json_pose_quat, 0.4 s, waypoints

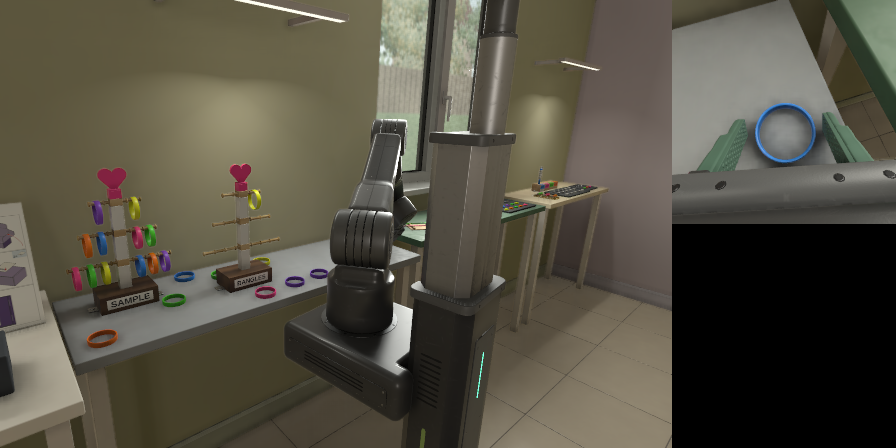R 468 -650 19, 63 -25 -74, -37 -93 0, 77. Base. Camera -419 636 522, 63 -73 -27, -75 -66 3
{"arm": {"position": [0.468, -0.650, 0.019], "rotation": [0.070, 0.916, -0.175, 0.355], "gripper": 0.077}, "base": [0.000, 0.000, 0.000]}

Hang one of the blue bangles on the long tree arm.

{"arm": {"position": [0.468, -0.650, 0.018], "rotation": [0.068, 0.915, -0.179, 0.354], "gripper": 0.072}}
